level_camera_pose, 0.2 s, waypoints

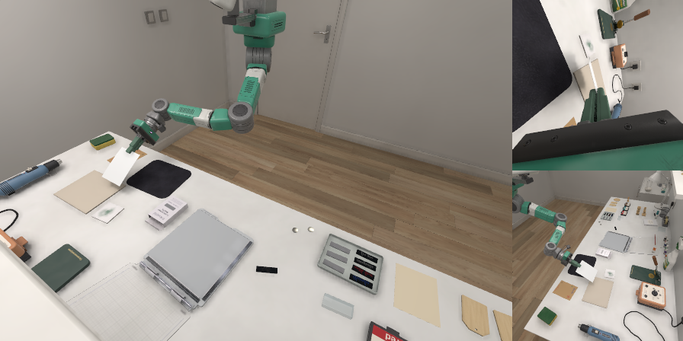R -493 555 781, -45 43 -78, -22 -90 -38, 2. Base. Camera 1422, 1 64 77, 100 -2 0
R377639445455543422478410462002 B500500500

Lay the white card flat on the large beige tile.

R364639440456544422479410461001
